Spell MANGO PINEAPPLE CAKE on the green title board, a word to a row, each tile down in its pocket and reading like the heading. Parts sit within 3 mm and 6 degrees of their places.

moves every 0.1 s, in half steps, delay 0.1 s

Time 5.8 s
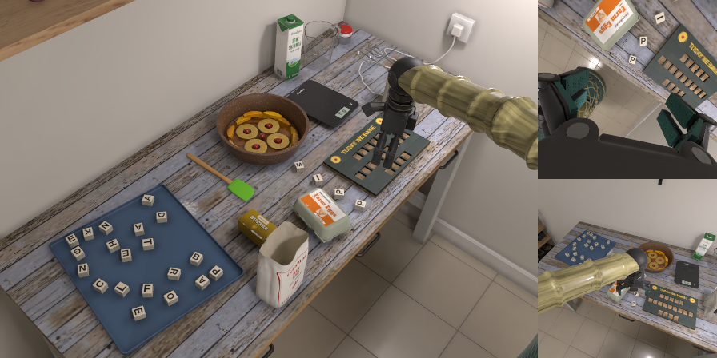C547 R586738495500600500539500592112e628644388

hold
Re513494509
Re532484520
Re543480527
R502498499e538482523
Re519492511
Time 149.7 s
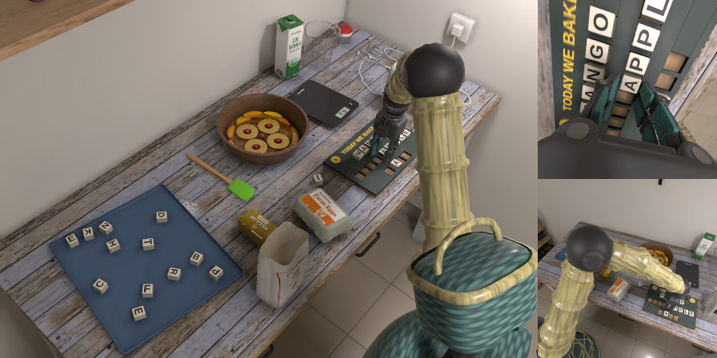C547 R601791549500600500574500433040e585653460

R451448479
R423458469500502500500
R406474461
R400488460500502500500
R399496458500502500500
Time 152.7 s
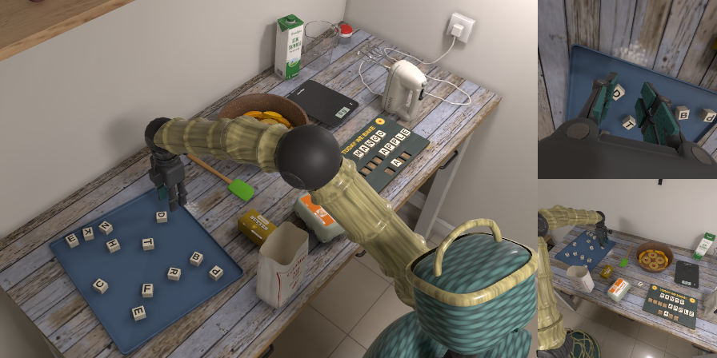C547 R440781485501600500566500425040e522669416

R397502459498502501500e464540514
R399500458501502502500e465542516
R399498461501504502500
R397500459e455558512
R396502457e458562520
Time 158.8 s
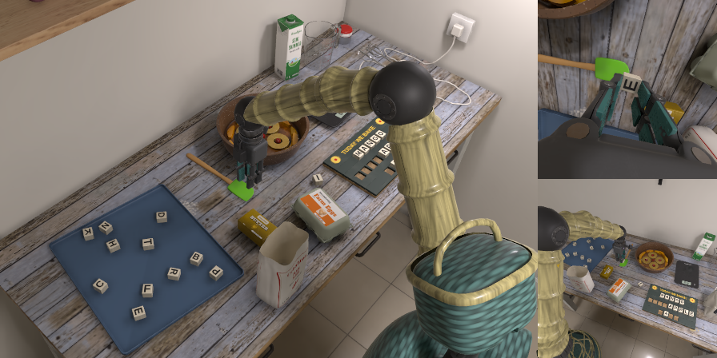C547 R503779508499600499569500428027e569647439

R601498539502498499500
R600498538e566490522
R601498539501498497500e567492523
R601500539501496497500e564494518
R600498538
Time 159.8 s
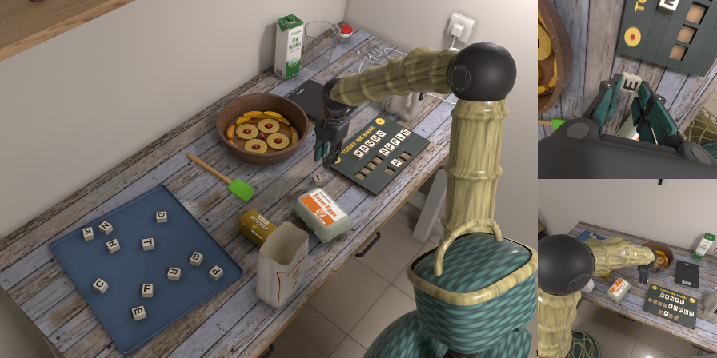C547 R560779529499600500572500431027e604644448

R598498537501496497500e482496488
R600498538e470498491
R600500538502498499500e468502499
R593504537502498499500e462506508
R581512533e456512517
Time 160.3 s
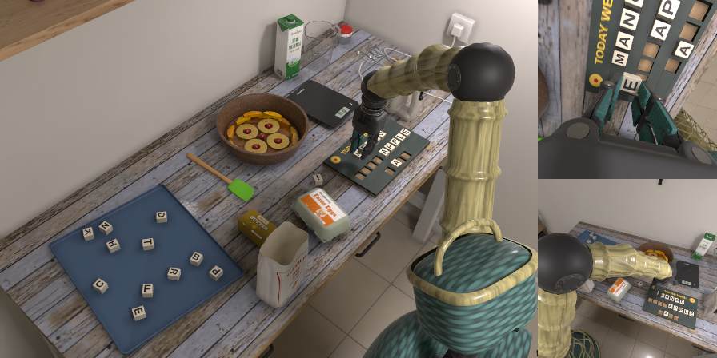C547 R587779539499600500574500433027e600644448

R558522524501498497500e456516521
R538530514e463516524
R516526506e469514518
R503518501e475510509
R499510498e485506503
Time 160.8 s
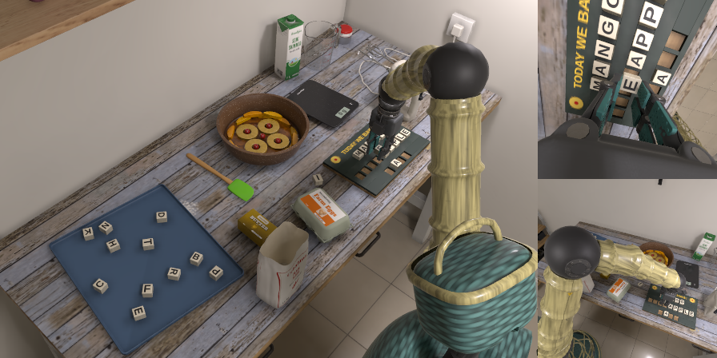C547 R596786543500600500575500434027e591648453

Re497502502
hold
hold
R499500498
hold
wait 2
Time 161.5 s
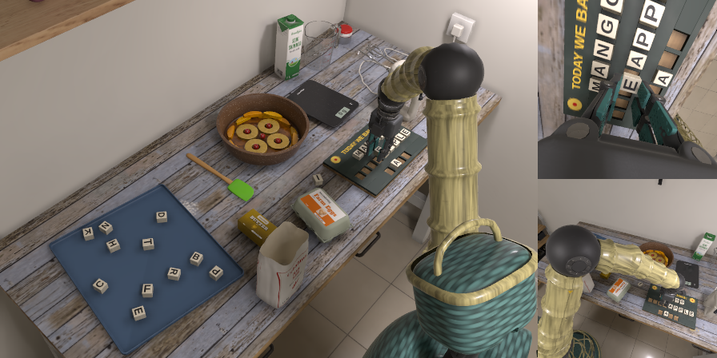C547 R596786543500600500575500434027e591649453

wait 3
R500506500
R500514500
R500518500
R500518500
R500516500
R500516500
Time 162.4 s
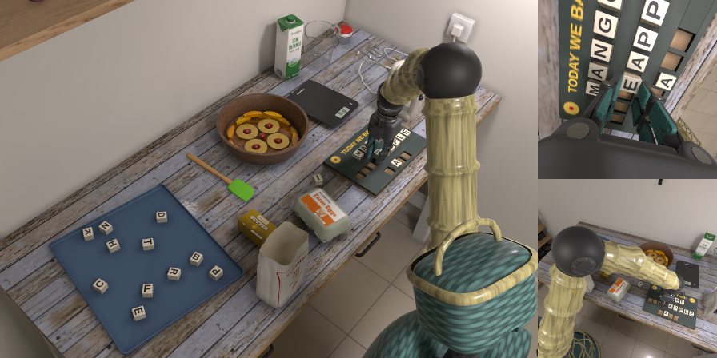C547 R596791543500600500575499434027e590650457

R501514497
R501512497
R500512500
R498506501
hold
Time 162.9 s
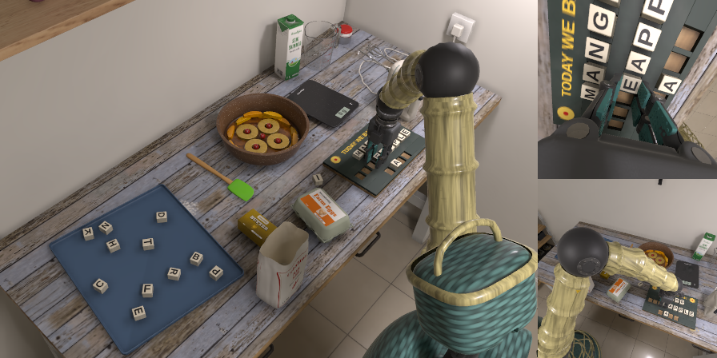C547 R596794543500600499575499433027e590651458

hold
R500502500501500502510
R500502500501500502509
hold
hold
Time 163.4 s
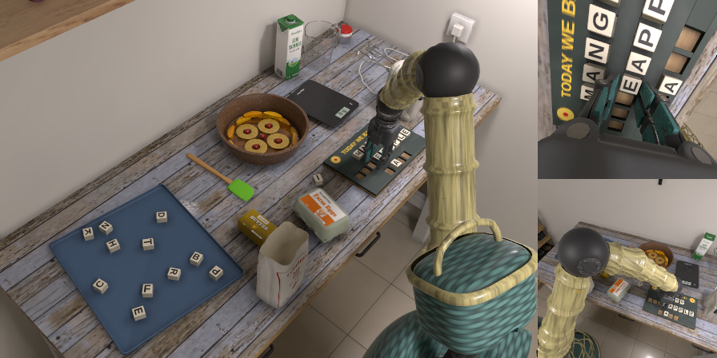C547 R596794543500600500575500434036e591651458

R497484499500500500504
R496464498
R479450490500494500500
R451448479500488500500
R424458471500480500500
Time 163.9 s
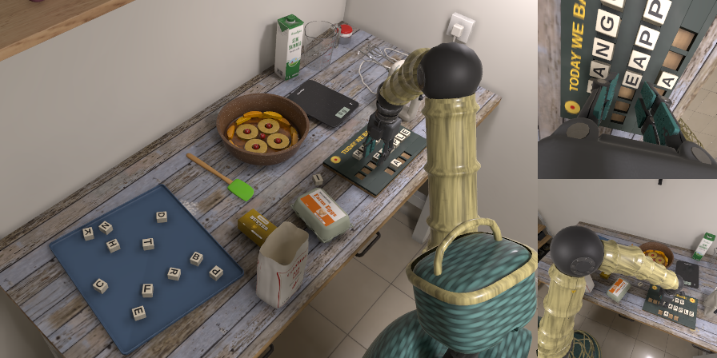C547 R593786542500600500577500436040e589648451

R407474467500470500500
R402486463500466500500
R400494462500464500500
R399498461498464501500
R399500461498464501500
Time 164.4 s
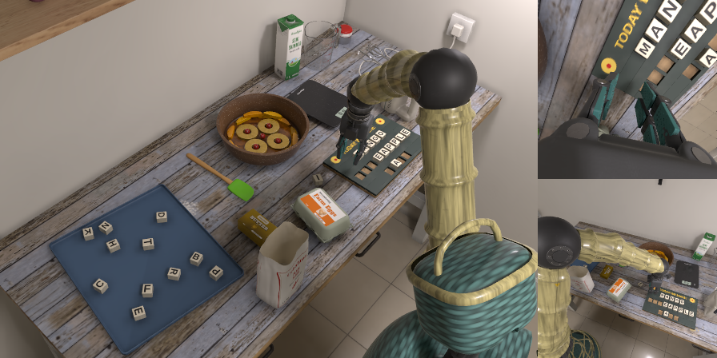C547 R567781533501600501592500461040e581645442

R400500462498464501500
R398500464499464503500
R398500464501464502500
R400500462500464500500
R399498461498464501500
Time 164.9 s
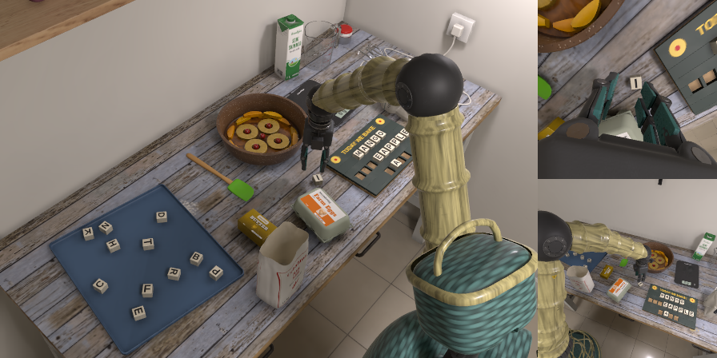C547 R539781523501600500600499494040e573646438

R400498462499464503500
R401500464499464503500
R400500462499466503500
R397500462498466501500
R400498462500464500500
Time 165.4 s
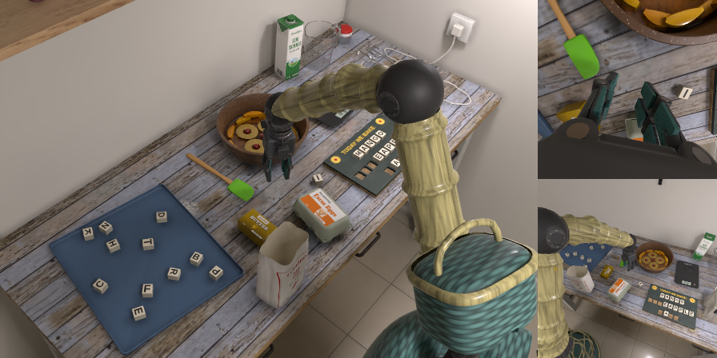C547 R512781513500600500596500527040e565648437

R400500462501464502500
R400500462499464503500
R400500462499464503500
R399500465499464503500
R400500462500464500500
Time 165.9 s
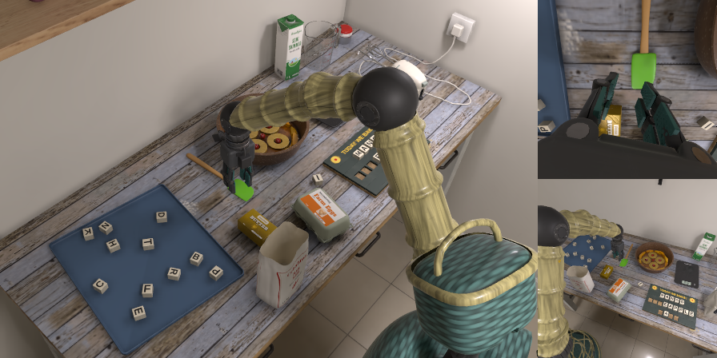C547 R484781503500600500581500558040e555653438

R400500462500464500500
R400500462499464503500
R401498464499464503500
R401500464499464503500
R397500462500464500500
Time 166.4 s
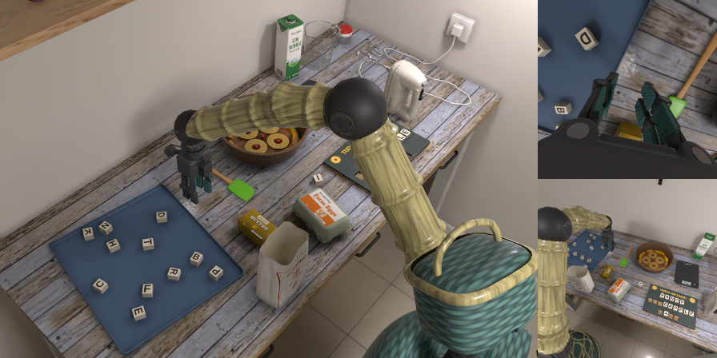C547 R456781493500600500557500582040e542661439

R397500462500464500500
R400500462499464503500
R402500463499466503500
R401500464501466502500
R398500464501464502500
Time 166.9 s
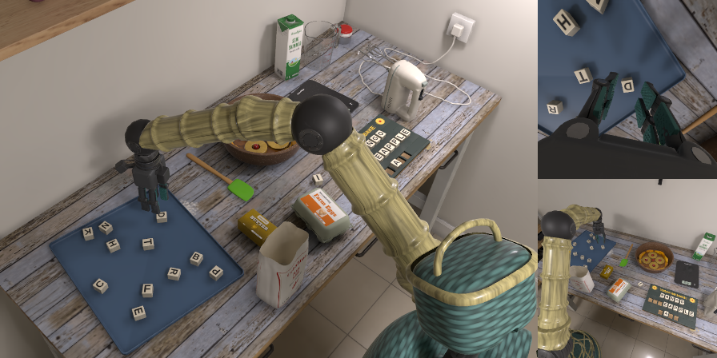C547 R429781483501600500526500597040e527674439

R400500462499464503500
R401502464499464503500
R401502464499464503500
R402502463500464500500
R409504466501464502500
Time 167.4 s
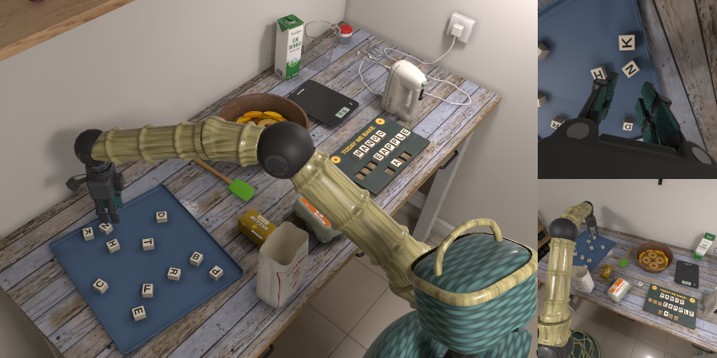C547 R401781473500600500492500600040e510694438

R425510472499468503500
R446518483499474503500
R467522490501482502500
R487520494501488502500
R499512498
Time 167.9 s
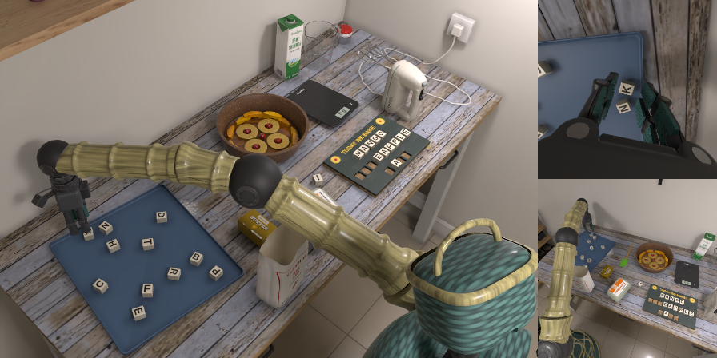C547 R385785467500600500468500595040e500709436

R502506499500498500500
R500502500
R501502502
hold
R501498502
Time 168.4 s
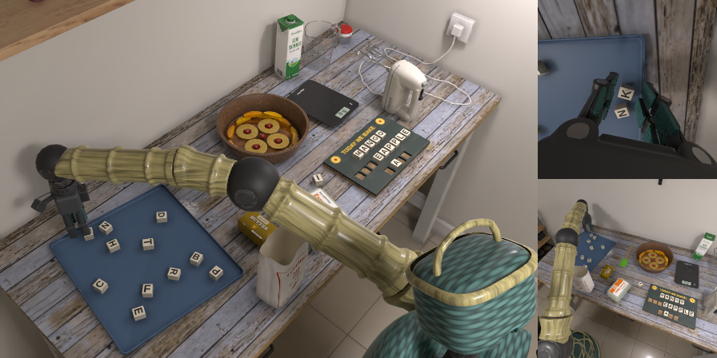C547 R385787467500600500466500594040e500709437

hold
hold
R503512501
R504522502
R503528501
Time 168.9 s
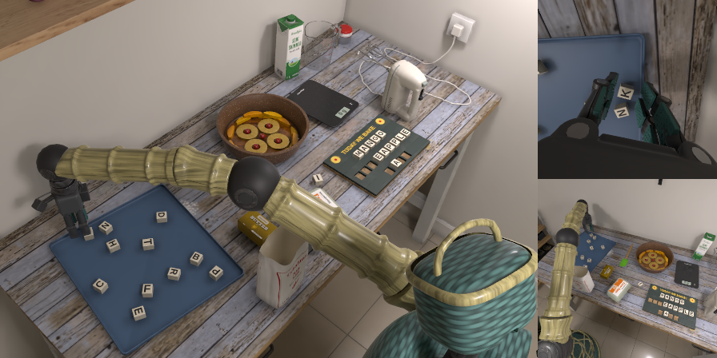C547 R386788467500600500466500594040e500710437

R500526500
R502522499
R500518500
R500510500
R500504500
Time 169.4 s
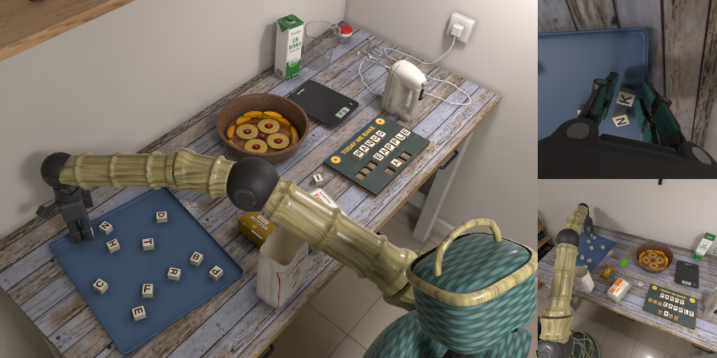C547 R386795468500600500466500594040e499712437

hold
R500500500500500500460
hold
hold
hold
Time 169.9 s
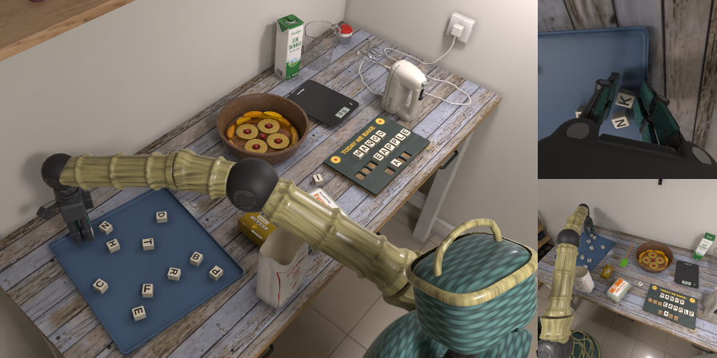C547 R386795468500600500466500594027e499712437

hold
hold
R502476499
R504450500
R524434508501506502500
R549438516500514500500
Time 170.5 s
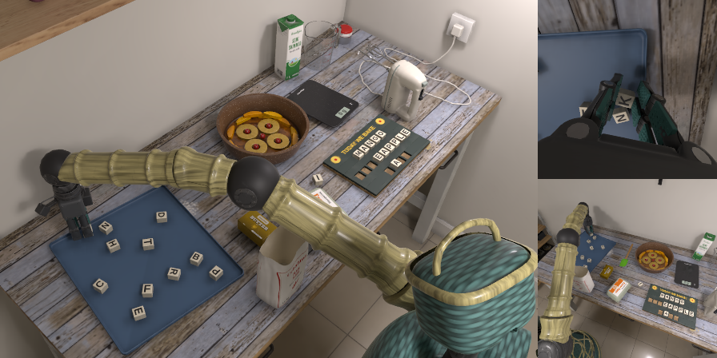C547 R387788468500600500466500594027e502706437

R576448525500524500500
R594466532499530498500
R601482535499532498500
R602492536499532498500
R604496535499532498500
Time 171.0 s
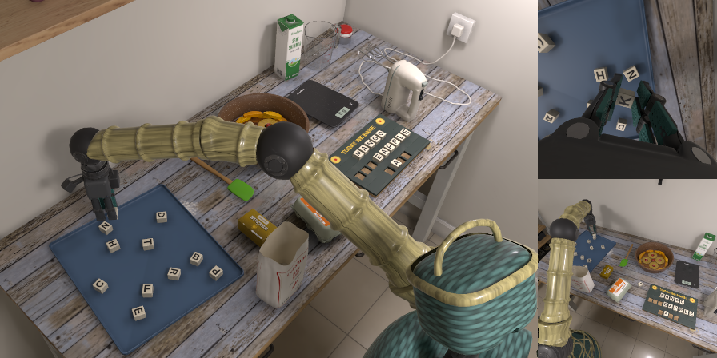C547 R409779476499600500491500600027e520681440

R605496537499532498500
R605498537501534497500
R602500536501534497500
R601500535499532498500
R602498536499532498500
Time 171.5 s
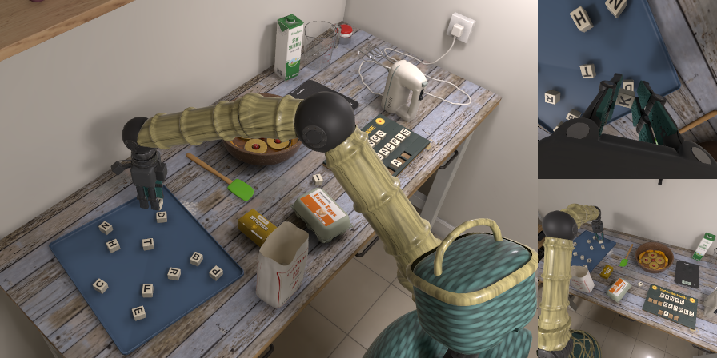C547 R438778486499600500522500598027e538665441

R603498538501532497500
R602500536501532497500
R603500534500532500500
R604498535500532500500
R602498536499532498500
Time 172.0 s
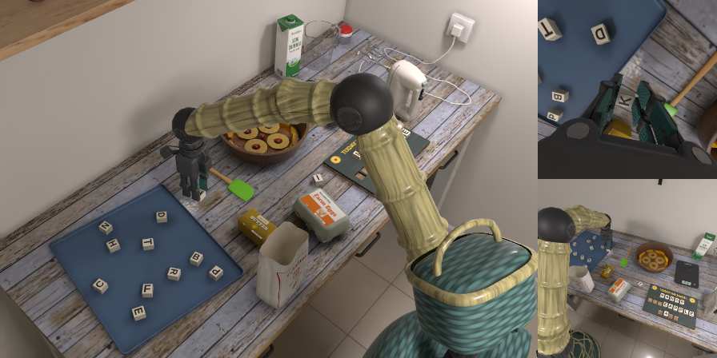C547 R466778496499600500550501586027e554655441

R599498536501532497500
R601500535501532497500
R603498534501532497500
R604498535499534498500
R602500536500534500500
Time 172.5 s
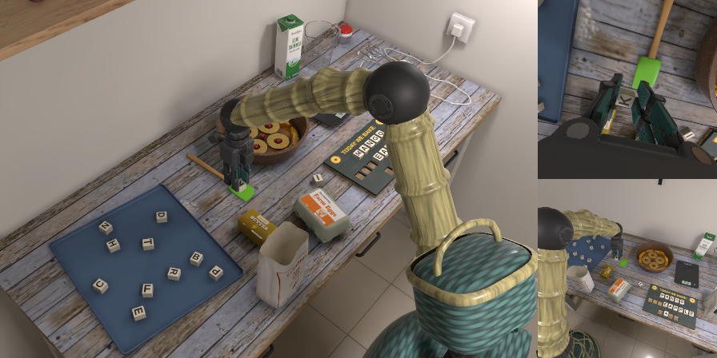C547 R495778505500600500574500567027e567648440

R600500538502532499500
R602498536501532497500
R602498536501532497500
R602500536501532497500
R602500536499532498500
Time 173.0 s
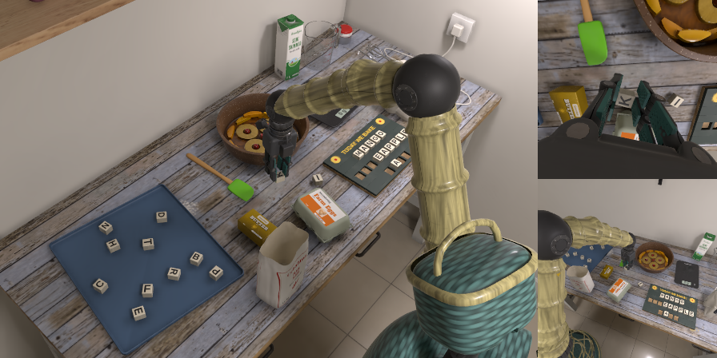C547 R523778515499600500591501541027e578645439

R601498535500532500500
R601498535502532499500
R602498536501532497500
R602500536501532497500
R602500536501532497500
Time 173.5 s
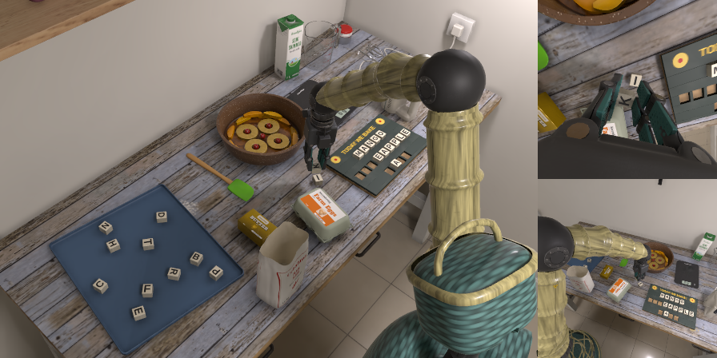C547 R551778525499600500599501511027e588643441

R602498536501532497500
R600498538502532499500
R602500536500534500500e499504510
R602500536499534498500e470508510
R600498538501532497500e469512515
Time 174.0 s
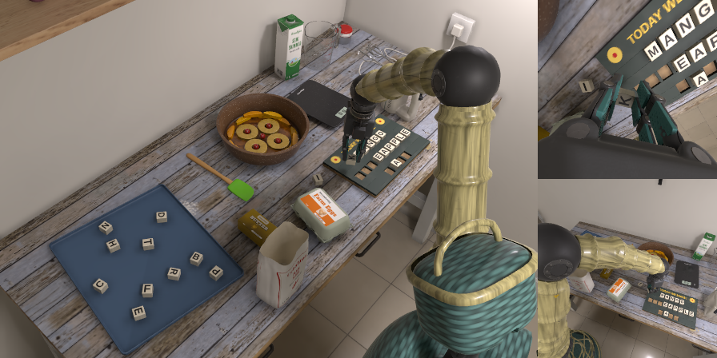C547 R580779535499600499598501480027e591644444

R602498536501532497500e471516521
R605500537502532499500e478518529
R600502538502532499500e497516535
R593506533501532497500
R582514528501530497500
